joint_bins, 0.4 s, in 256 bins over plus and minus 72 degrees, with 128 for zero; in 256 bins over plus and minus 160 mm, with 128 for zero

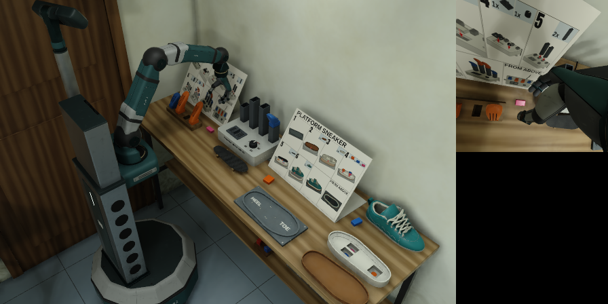R joints -3 26 87 66 33, 563 58 175, -52 30 -80, 69 -40 -60, 51, tips 15 14 125, 21 80 126, 4 79 125. Torso joints 529. Base. Camera -478 -1397 1370, 46 60 -66, 78 -62 -2

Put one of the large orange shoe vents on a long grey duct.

114 132 129 123 98 136 128 128 128 128 128 128 128 128 128 128 128 128 128
